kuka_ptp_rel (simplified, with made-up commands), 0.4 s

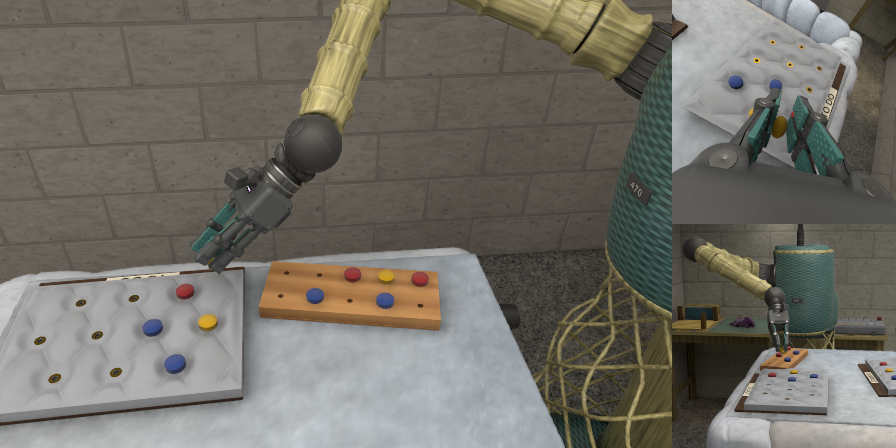R joints 112 27 58 104 -130 -45 -95, 882 16 139, 72 22 -66, 29 -96 -1, 19. Torso joints 772. Camera 750 689 681, -7 -80 -60, -100 9 0

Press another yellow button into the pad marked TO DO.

PTP_REL {A1 -3.10, A2 -4.97, A3 -1.13, A4 -15.06, A5 5.66, A6 5.36, A7 -6.28}
GRIP(0.4)
